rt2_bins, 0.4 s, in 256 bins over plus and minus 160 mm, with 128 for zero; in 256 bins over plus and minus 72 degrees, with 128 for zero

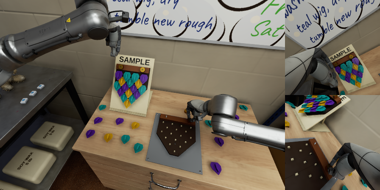R 592 -197 53, 0 0 -100, 93 38 0, 0, tips 17 40 133, 18 62 134, 7 47 78, -11 43 69. L 654 162 362, 0 0 -100, -100 0 0, 5, tips 17 -35 122, 19 -66 124, 7 -47 80, -11 -44 71. Base. Camera 138 7 634, 72 7 -69, 9 -100 0

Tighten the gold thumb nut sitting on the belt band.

0 128 128 128 128 128 109 255 128 126 130 128 131 130 128 128 124 128 128 125 128 128 128 128 128 128 244 128 128 128 128 128 128 128 128 128 128 128 128 128 128 128
